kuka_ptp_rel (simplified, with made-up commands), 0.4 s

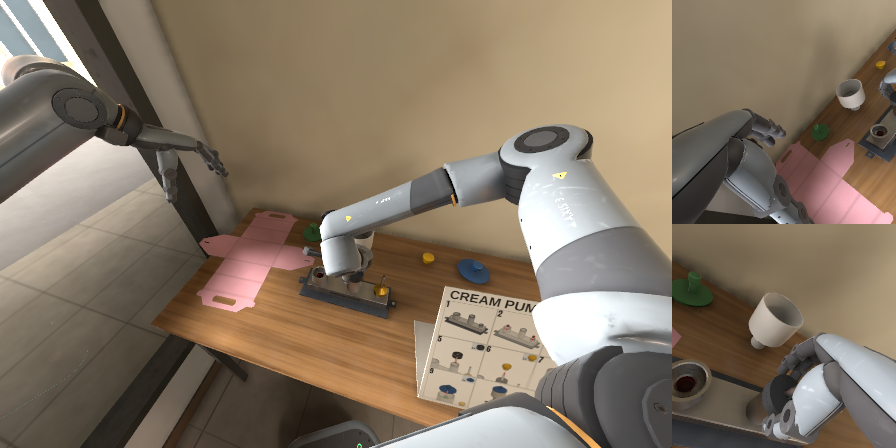R joints 91 54 -106 110 -123 80 -51, 492 -156 948, 1 0 -100, 71 -71 1, 53, tips 17 12 124, 27 81 125, 6 82 124, -13 40 67. L joints 62 70 -36 107 91 -74 6, 603 177 1235, 0 -1 -100, -71 70 -1, 96, tips 17 13 122, 29 -106 123, 6 -107 125, -18 -107 121. Torso joints 743. Base. Camera 131 -19 1503, 71 -17 -69, -23 -97 0

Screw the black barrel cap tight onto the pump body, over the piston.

R: PTP_REL {A1 4.69, A2 11.02, A3 -8.26, A4 8.51, A5 -13.54, A6 -26.43, A7 -27.09}
R: GRIP(52.5)
L: PTP_REL {A1 -0.16, A2 0.04, A3 0.00, A4 -0.04, A5 0.00, A6 0.13, A7 -0.13}
SET_torso({t1 0.9})
